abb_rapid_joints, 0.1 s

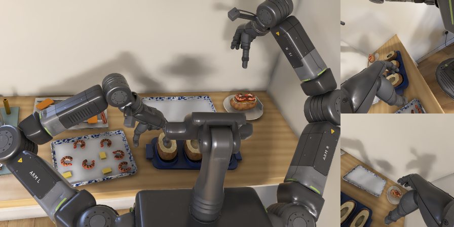R joints 133 32 -74 70 -98 103 -143, 555 -204 1229, 0 0 -100, 100 0 0, 96, tips 15 -12 123, 21 106 124, 4 106 125, -13 107 122, -28 104 102. L joints 103 46 -64 119 111 -77 -5, 375 79 1019, 1 0 -100, -14 99 0, 76, tips 15 -1 124, 24 -92 126, 6 -92 125, -10 -40 66, -22 -39 59. Torso joints 186. Base. Camera -340 188 1732, 76 -16 -63, -12 -99 11
T_ROB_R: MoveAbsJ [133.0,31.9,-73.5,70.0,-97.7,102.9,-143.1], vmax, fine, tool0;
T_ROB_R: g_MoveTo 96.0;
T_ROB_R: Set_thumb [14.9,-12.0,123.1];
T_ROB_R: Set_index [21.1,105.6,124.2];
T_ROB_R: Set_middle [3.9,106.3,125.3];
T_ROB_R: Set_ring [-12.5,106.7,121.6];
T_ROB_R: Set_little [-28.1,104.4,102.2];
T_ROB_L: MoveAbsJ [103.4,46.3,-63.5,118.5,110.8,-77.0,-5.1], vmax, fine, tool0;
T_ROB_L: g_MoveTo 76.0;
T_ROB_L: Set_thumb [15.0,-1.2,124.3];
T_ROB_L: Set_index [23.8,-91.9,125.7];
T_ROB_L: Set_middle [6.0,-92.3,125.4];
T_ROB_L: Set_ring [-10.0,-39.9,65.8];
T_ROB_L: Set_little [-21.6,-39.3,59.2];
Set_torso [185.9];
Set_base [0.0,0.0,0.0];

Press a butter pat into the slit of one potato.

T_ROB_R: MoveAbsJ [132.7,31.1,-73.8,68.9,-98.0,102.5,-143.5], vmax, fine, tool0;
T_ROB_L: MoveAbsJ [102.9,46.5,-63.6,117.7,110.8,-77.0,-6.0], vmax, fine, tool0;
T_ROB_L: g_MoveTo 76.4;
T_ROB_L: Set_thumb [15.1,-0.7,124.3];
T_ROB_L: Set_index [23.8,-91.8,125.7];
T_ROB_L: Set_middle [6.0,-92.2,125.5];
T_ROB_L: Set_ring [-10.0,-40.0,65.4];
T_ROB_L: Set_little [-21.4,-39.1,59.3];
Set_base [-24.8,-26.9,3.9];
